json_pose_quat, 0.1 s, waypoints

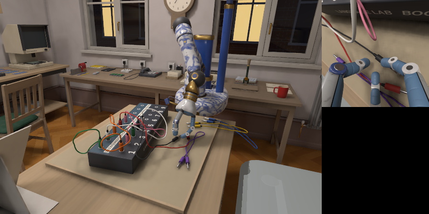R 626 43 49, 54 -15 -83, -80 22 -56, 25, tips 0 -21 146, 18 10 147, -18 10 147. Base. Camera 1405 236 478, -88 -31 -36, -33 94 1
{"arm": {"position": [0.626, 0.043, 0.049], "rotation": [0.174, -0.578, 0.762, -0.234], "gripper": 0.025, "thumb": [0.000, -0.021, 0.146], "index": [0.018, 0.010, 0.147], "middle": [-0.018, 0.010, 0.147]}, "base": [0.000, 0.000, 0.000]}

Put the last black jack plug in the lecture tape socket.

{"arm": {"position": [0.633, 0.030, 0.039], "rotation": [0.177, -0.584, 0.757, -0.233]}}
